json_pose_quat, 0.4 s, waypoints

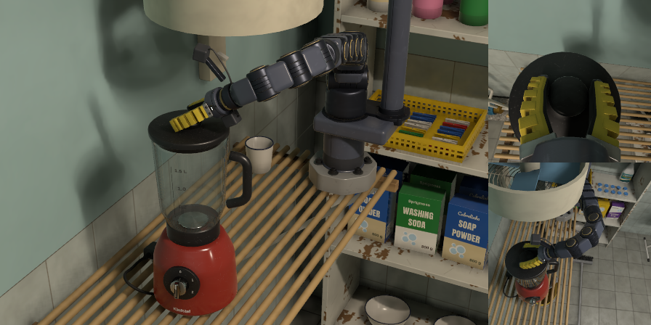R 555 -93 401, 3 -86 -52, -100 -3 0, 47. Camera 1660 614 1044, -77 -41 -49, -47 88 -1
{"arm": {"position": [0.555, -0.093, 0.401], "rotation": [0.342, 0.626, -0.605, 0.354], "gripper": 0.047}}

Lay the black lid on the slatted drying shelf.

{"arm": {"position": [0.529, -0.026, 0.430], "rotation": [0.310, 0.674, -0.550, 0.384], "gripper": 0.037}}
